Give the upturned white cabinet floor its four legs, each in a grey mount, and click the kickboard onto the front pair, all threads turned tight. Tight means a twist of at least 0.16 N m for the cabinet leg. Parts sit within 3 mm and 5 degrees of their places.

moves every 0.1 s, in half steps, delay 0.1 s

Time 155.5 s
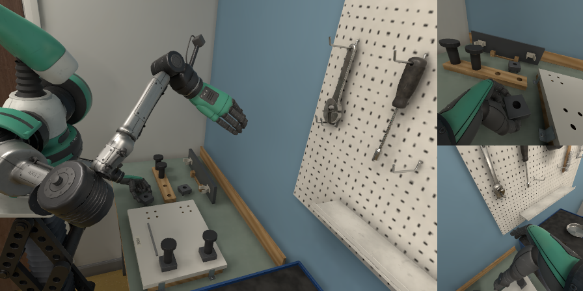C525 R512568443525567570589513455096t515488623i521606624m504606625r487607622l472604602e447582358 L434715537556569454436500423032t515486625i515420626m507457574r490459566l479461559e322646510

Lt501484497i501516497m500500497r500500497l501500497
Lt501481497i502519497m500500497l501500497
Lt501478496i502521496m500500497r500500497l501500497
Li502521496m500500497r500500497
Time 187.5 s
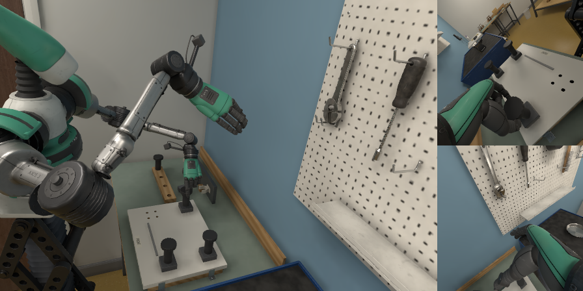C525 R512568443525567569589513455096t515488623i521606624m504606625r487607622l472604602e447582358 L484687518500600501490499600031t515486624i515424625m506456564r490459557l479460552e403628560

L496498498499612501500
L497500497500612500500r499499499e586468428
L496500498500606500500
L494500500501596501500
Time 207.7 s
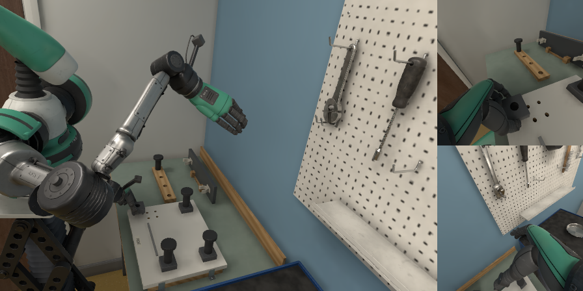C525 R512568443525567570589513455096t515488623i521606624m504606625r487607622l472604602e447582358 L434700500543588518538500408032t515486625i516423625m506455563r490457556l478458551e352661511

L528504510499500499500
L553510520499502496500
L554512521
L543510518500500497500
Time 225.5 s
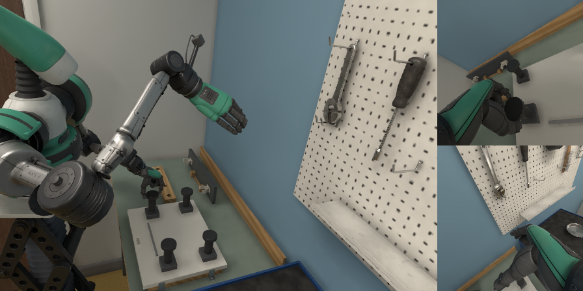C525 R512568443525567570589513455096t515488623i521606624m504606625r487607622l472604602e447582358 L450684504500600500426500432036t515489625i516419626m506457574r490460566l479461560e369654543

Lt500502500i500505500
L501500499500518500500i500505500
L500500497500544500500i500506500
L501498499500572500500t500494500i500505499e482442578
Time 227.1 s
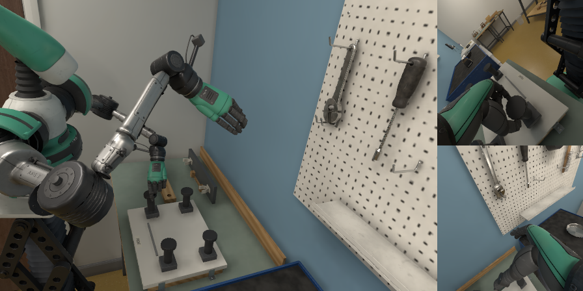C525 R512568443525567570589513455096t515488623i521606624m504606625r487607622l472604602e447582358 L450685503501600501496499600029t516487624i515427625m506457565r490459558l478459552e382621572

L496500498500604500500
L497500500500606500500
L497500503501606501500m500499500r500499499
L497500503503606500500e575502454
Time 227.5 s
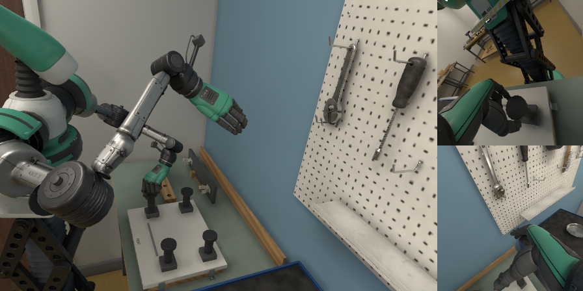C525 R512568443525567569589513455096t515488623i521606624m504606625r487607622l472604602e447582358 L450685503501600499567500574030t515487624i515427625m506456563r490458557l478458551e397628563

L497500503503606500500e574478463
L497500503503598500500e572454475
L498502504501582501500e560446483
L501502504501558501500t500487499i502512498e545456487
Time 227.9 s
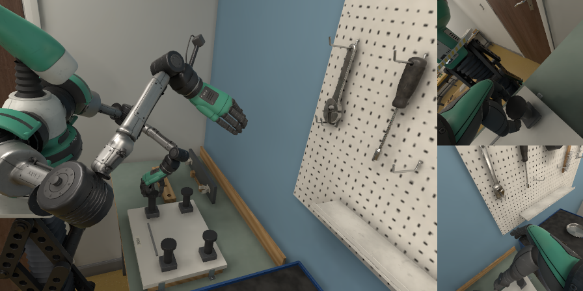C525 R512568443525567570589513455096t515488623i521606624m504606625r487607622l472604602e447582358 L449685503500600500600500509030t515486624i515427625m506455563r490458556l478458551e413623556

L504500502500528500500t500498500i500502500
L506500500500498500500t500501500i500499500e510482499
L504500502500466500500t500501500i500499500e497484511
L503498503500438500500t501502500i500499500
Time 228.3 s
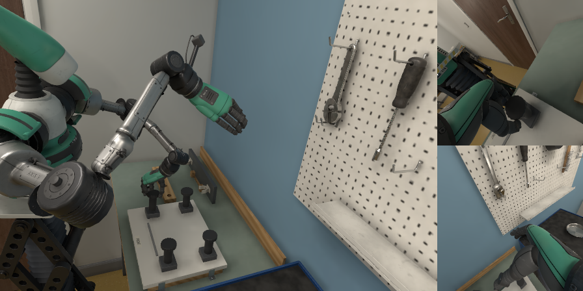C525 R512568443525567570589513456096t515488623i521606624m504606625r487607622l472604602e447582358 L450685504500600500600500495033t514488624i514425625m506455563r490458556l478458551e419617554

L500498500499416501500t501502500i500498500
L500498500499402501500t501506500i500490500m500501503r500501502l500501502
L499498499500396500500t501510500i501483499m500500506r500501504l500501503
L499498499500394500500t500508500i500488499m500500506l501502506
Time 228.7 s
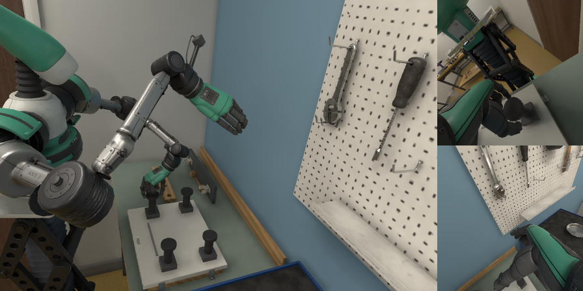C525 R512568443525567570589513456096t515488623i521606624m504606625r487607622l472604602e447582358 L450685504500600501583500556041t515493624i514417626m506456565r490458557l478459552e412616561

L500496497500394500500t500503500i500495500m500500506r500501506l500501504
L500496497500396500500t500499500m500501505l500500502
L500496497499396499500i500501500m500501504r500501505l500500502
L500496497499398499500r500500502
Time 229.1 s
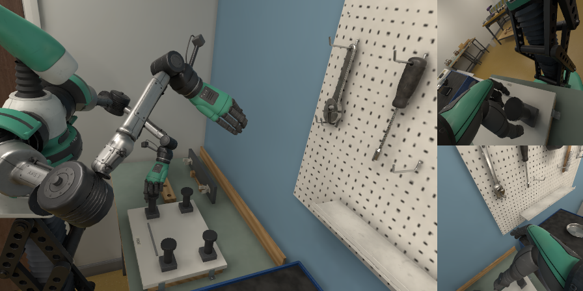C525 R512568443525567570589513456096t515488623i521606624m504606625r487607622l472604602e447582358 L450685503499600501519499598050t515498624i515409625m506456573r490460564l478460556e396614571

L501496499499406499500r500500502
L501498499500414500500l500500501
L501498499500418500500
L501498499499422499500l501500501
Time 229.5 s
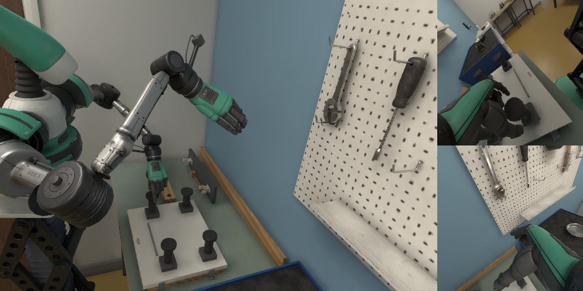C525 R512568443525567570589513456096t515488623i521606624m504606625r487607622l472604602e447582358 L450685503499600501452498588049t515497624i515410625m506456574r490460566l478460558e383609576

L500498500499422499500e469512501
L499498501500416500500e469536493
L498500504501410501500l500501501
L500500503501404499500
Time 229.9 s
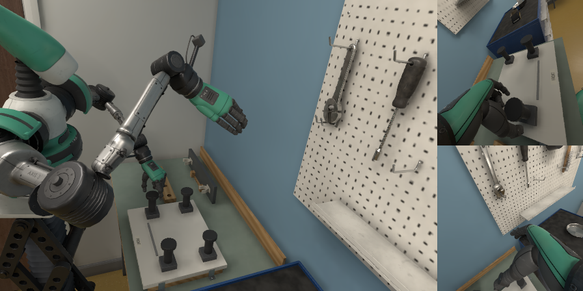C525 R512568443525567570589513456096t515488623i521606624m504606625r487607622l472604602e447582358 L450684503499600500411499545049t515497624i515410625m506456574r490460566l479460559e376611577

L499502501501398499500t500498500i501503500
L497502500503394500500t500495500i501507500
L497502500503396500500t500495500i500507500
L499502499503410500500t500495500i500506500
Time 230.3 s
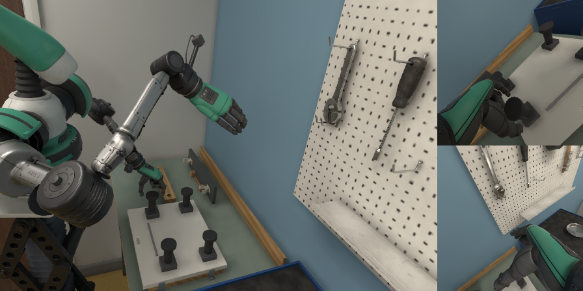C525 R512568443525567570589513455096t515488623i521606624m504606625r487607622l472604602e447582358 L450684504500600499404500471043t515494624i515415625m506456574r490460566l479461560e378627570

L500502500503426503500t500496500i500506500
L499502501503454503500t500496500i500505500
Lt500496500i500505500
Lt500496500i500504500
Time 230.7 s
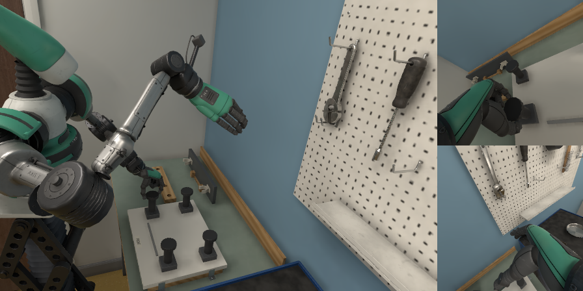C525 R512568443525567570589513455096t515488623i521606624m504606625r487607622l472604602e447582358 L451685504500600500427500432035t515489624i515421625m506456574r490460566l479461560e383641557

Lt500499500i500501500
Lt500492499i500508499m500500499r500500498l500499499
Lt500484498i501516498m500500497r500500497l501500497
Lt501480497i502520496r500500497l501500497
L499502499m500500497r500500497l501499497
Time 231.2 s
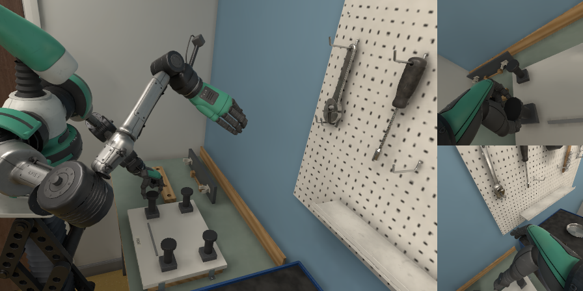C525 R512568443525567570589513455096t515488623i521606624m504606625r487607622l472604602e447582358 L450685504500600500427500432032t515487624i515423625m506456573r490460565l479461558e384642557

Lt502479497i502521496m500500497r500500497l501500497
Lm500500497r500500497l500500498
Lm500500497r500500497l500500498
hold
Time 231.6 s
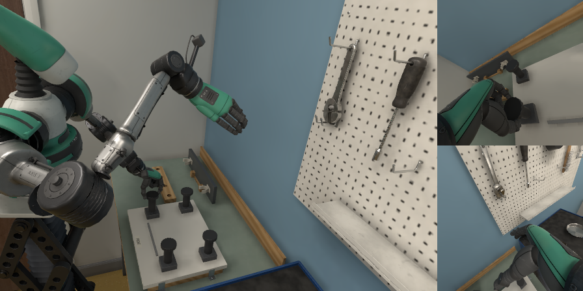C525 R512568443525567570589513455096t515488623i521606624m504606625r487607622l472604602e447582358 L450685504500600501426500432031t515486624i515423625m506456569r490460561l479461555e384642557

L499502501500512500500m500500497r500499497l500499498
L501502501500546500500
L503500500499578501500t500480497m500500497l500499498
L503500500497598500500i503521496m500499498r499499499e469404576
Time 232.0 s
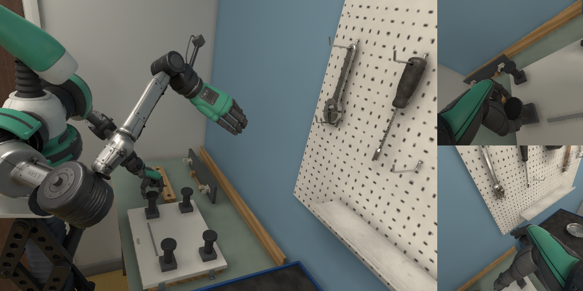C525 R512568443525567570589513456096t515488623i521606624m504606625r487607622l472604602e447582358 L451685504500600501417500444031t516486624i515423625m506456565r491459558l479460552e382638560

L503498500499608499500
L503498497499612499500
L502498496497608500500m500499499r500499499l500499499
L502498496497592500500e507436523
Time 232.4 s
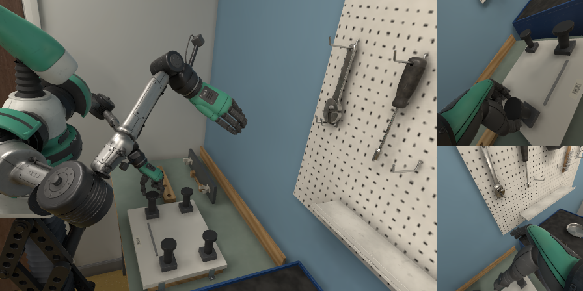C525 R512568443525567570589513455096t515488623i521606624m504606625r487607622l472604602e447582358 L451685503499600501402499518032t515487624i515424625m506455563r490459557l478459551e377619574

L500498497496580498500e521448514
L500498500499574499500
L500498500499572499500e524486500
L500498497497574500500
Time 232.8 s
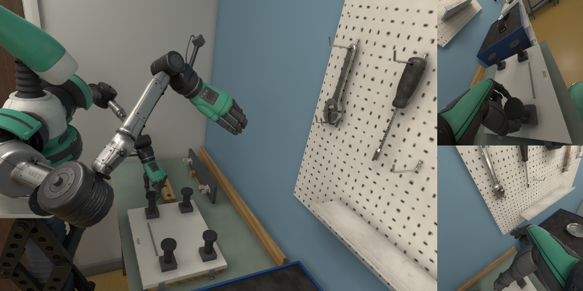C525 R512568443525567570589513455096t515488623i521606624m504606625r487607622l472604602e447582358 L450685503499600501431498573032t515486624i515424625m506454562r490458556l478458550e379609577

L499498499497580500500
L499500499499592499500
L499500499499602499500
L497500497497608500500e575526467
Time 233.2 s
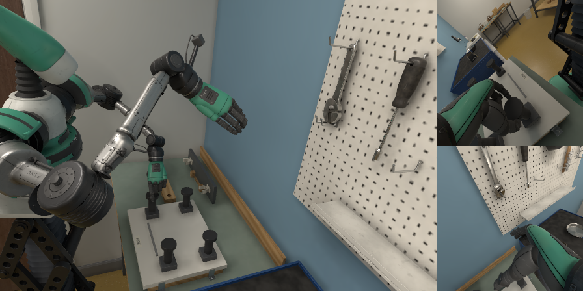C525 R512568443525567570589513455096t515488623i521606624m504606625r487607622l472604602e447582358 L450685503500600501485499599032t515487624i515424625m506454562r490458556l478458550e387611575

L496500498499612501500
L496500501500612500500
L496502501500612500500
L494502500501612501500e575506446
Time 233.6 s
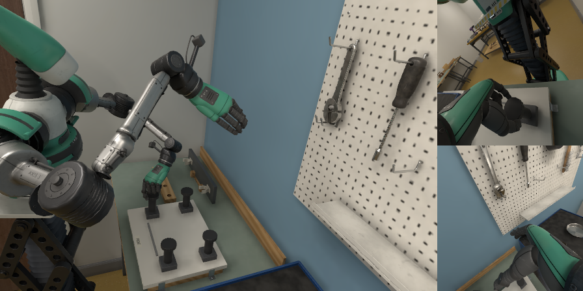C525 R512568443525567569589513455096t515488623i521606624m504606625r487607622l472604602e447582358 L450686503501600500562500579032t515487624i515424625m506454562r490458556l478458550e403616567

L494502500503608500500
L494504503503600500500
L497504503501582501500t500486499i501513498r500499500
L501502501501544501500t500497500i500503500r500499500
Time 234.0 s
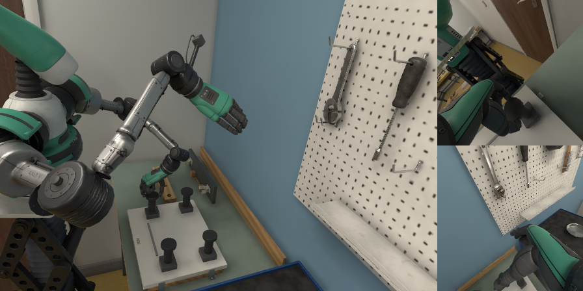C525 R512568443525567570589513455096t515488623i521606624m504606625r487607622l472604602e447582358 L449686504500600499599500511033t516487624i515424625m506454562r490458556l478458550e417617557

L504502502503504500500t500501500i500499500r500501500
L501502501503460500500i500498500r500501500
L501500501500424500500t500502500e469500531
L501500501500402500500t500502500i500498500
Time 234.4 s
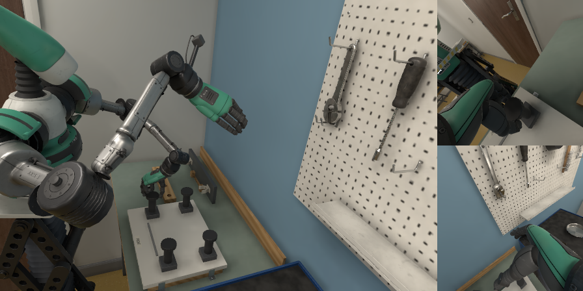C525 R512568443525567570589513455096t515488623i521606624m504606625r487607622l472604602e447582358 L450686504500600500600500505035t515489624i515422625m506454562r490458556l478458550e418617555

L500498500500394500500t500506500i500493500m500501503r500501502l500501501
L499496499500390500500t500509500i500487500m500502507r500501504l500501503
L500496497500388500500t500506500m500502507l501502506e421482553
L500496497500388500500i500496500m500501507r500501506l500501504
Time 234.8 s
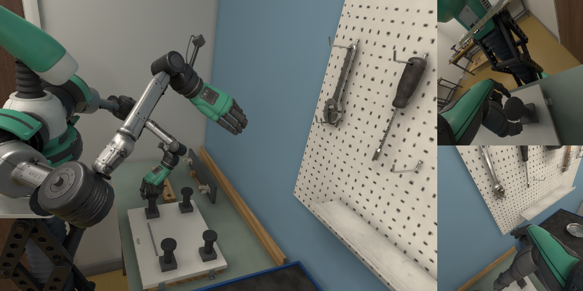C525 R512568443525567570589513456096t515488623i521606624m504606625r487607622l472604602e447582358 L450686504500600501568500573044t515494625i515414626m506456566r490459558l478459552e405617565

L500496497500390500500m500500505
L500498500499394499500r500500504l500500502
L500498500499400499500r500500502
L500498500500410500500m500500501r500500502
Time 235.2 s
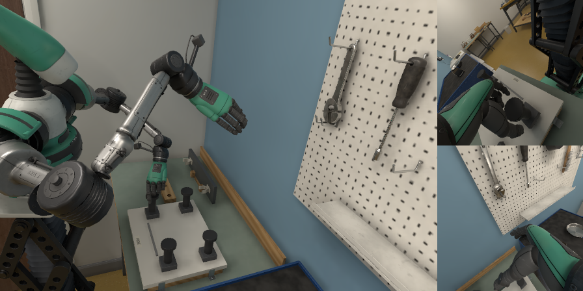C525 R512568443525567570589513456096t515488623i521606624m504606625r487607622l472604602e447582358 L450685503499600501493499600049t515497624i515409626m506457573r490460564l478460556e389611574

L501498499500418500500l501500502
L501500499500424500500
L499500499500424500500e467518500
L500498500501422499500l500501501e469534496
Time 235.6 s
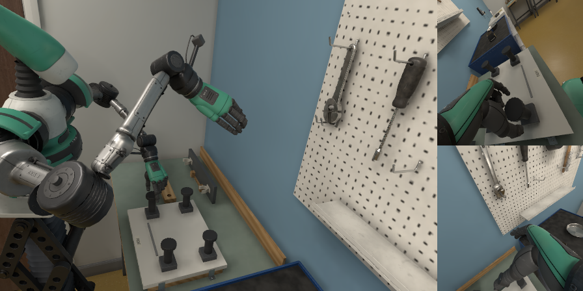C525 R512568443525567570589513456096t515488623i521606624m504606625r487607622l472604602e447582358 L450685503499600501435499576049t515497624i515410626m506457574r490460566l479460559e380608577

L500500503501416499500e477550486
L500500503501402499500
L497502503501392499500t500496500i500504500
L499502501501388499500t500495500
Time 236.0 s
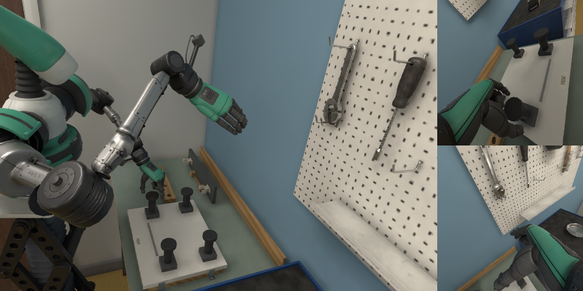C525 R512568443525567570589513456096t515488623i521606624m504606625r487607622l472604602e447582358 L450685503499600500403499523049t515497624i515410626m506457574r490460566l479461560e375618574

L499502501501392501500i500504500
L499504501503400503500t500496500i500504500
L497504500504422502500t500496500i500504500
L496502498504460502500t500496500i500504500
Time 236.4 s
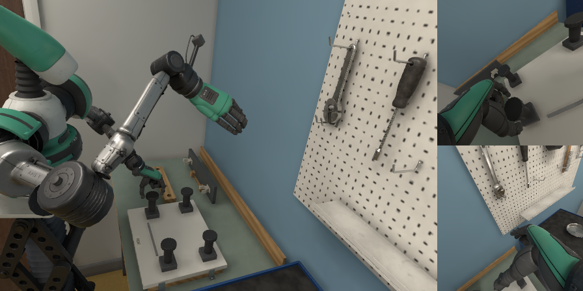C525 R512568443525567570589513455096t515488623i521606624m504606625r487607622l472604602e447582358 L451685504500600499416500446041t515492624i515415626m506457574r490460566l479461560e380638561

L497500500501488501500t500496500i500504500
L499500501t500496500i500505500
Li500505500
Lt500501500i500505500
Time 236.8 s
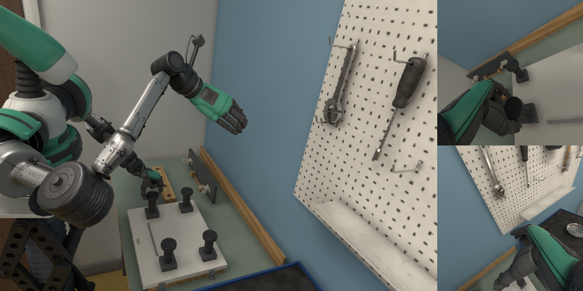C525 R512568443525567570589513456096t515488623i521606624m504606625r487607622l472604602e447582358 L450685504500600500427500432034t515488624i515420626m506457574r490460566l479461560e382643556

L500500500501502501500t500495499i501505499
L501500499500528500500t500486498i501512498m500500497r500500498l500499498e496474528
L503500500500562500500t501478497i502518497r500500497l501500497
L503498500500588500500i502519496m500500497r500500497l501499497
